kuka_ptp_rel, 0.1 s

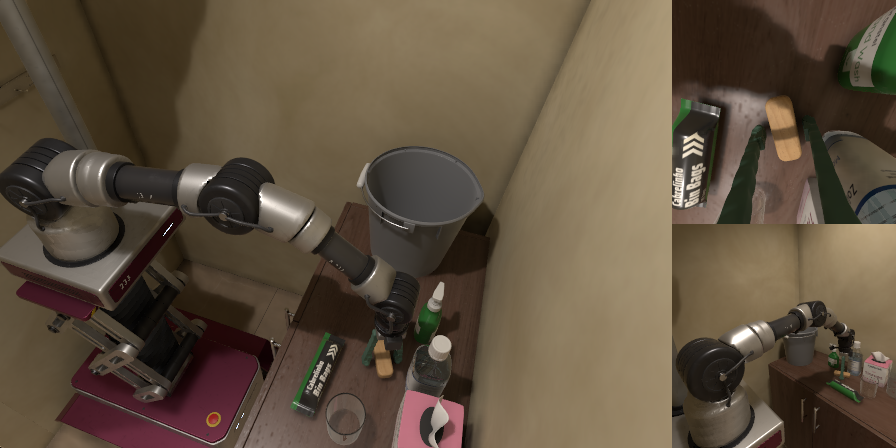R joints -6 76 -8 49 10 56 65, 738 37 25, 0 0 -100, 91 41 0, 57. Torso joints 294. Camera 749 -399 955, -20 63 -75, 95 32 3

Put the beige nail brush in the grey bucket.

PTP_REL {A1 0.04, A2 0.51, A3 0.06, A4 -1.02, A5 -0.13, A6 0.68, A7 -0.34}
GRIP(22.7)
